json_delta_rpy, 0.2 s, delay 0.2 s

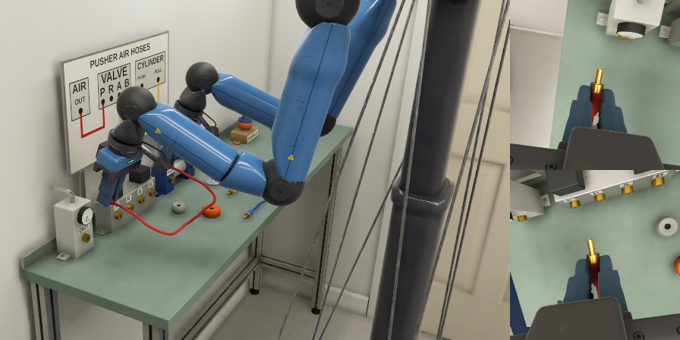R 467 125 189, 32 18 -93, -2 -98 -20, 12. L 470 349 189, 32 3 -95, -2 -100 -4, 12. Base. Camera -249 1284 775, 35 -84 -40, -91 -41 6

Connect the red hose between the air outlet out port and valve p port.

{"right": {"position": {"x": 1.7, "y": 0.5, "z": -6.2}, "grip": 0.00}, "left": {"position": {"x": 0.8, "y": 0.2, "z": -5.9}, "grip": 0.00}}
